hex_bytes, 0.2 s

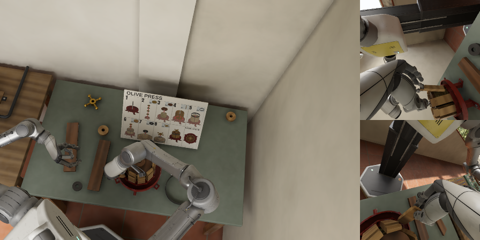R -108 1535 451, 8 97 23, -87 19 -46, 5, tips 16 37 134, 26 57 136, 7 59 136, -11 47 60. L -293 1529 526, 89 45 12, -17 9 98, 48, tips 13 -19 134, 26 -82 136, 6 -83 135, -11 -43 71. Base. Camera 1769, 10 90 43, 99 -11 0

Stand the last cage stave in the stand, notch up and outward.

81177C8597C47F08BDFFF8008008008008008008008008008008008008008008008047FC7FA8AD800800800800800800800800800800800800800800800
